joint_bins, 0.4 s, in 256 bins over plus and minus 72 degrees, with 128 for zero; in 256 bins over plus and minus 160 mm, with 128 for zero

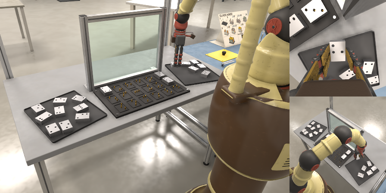R joints -7 37 30 81 0 32 -71, 647 71 87, 1 0 -100, 98 -22 1, 41. Torso joints 359. Base. Camera -526 680 648, 80 -28 -54, -31 -95 4

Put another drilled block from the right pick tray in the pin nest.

112 121 132 136 127 122 175 61 128 128 128 128
